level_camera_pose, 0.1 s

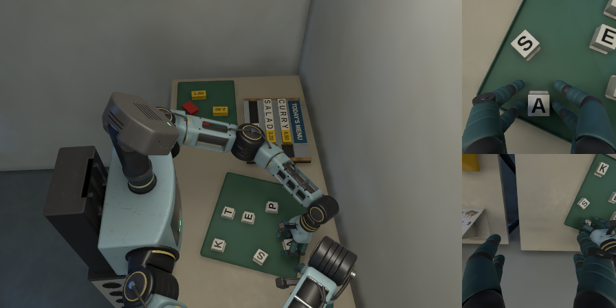R 183 860 243, 0 100 0, -8 0 100, 112, tips 19 -66 131, 19 66 131, -19 66 131, -19 -66 131. L 183 1130 488, -37 93 -6, -16 0 99, 43, tips 19 30 131, 19 -30 131, -19 -30 131, -19 30 131. Base. Camera 1162, 0 80 60, 100 0 0
R546715311500600500492500600112t500500500i500500500m500500500r500500500 L546783372463593494484500599043t500500500i500500500m500500500r500500500 B500500500

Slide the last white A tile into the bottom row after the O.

L546783372463593494484500599034t500495500i500505500m500505500r500496500
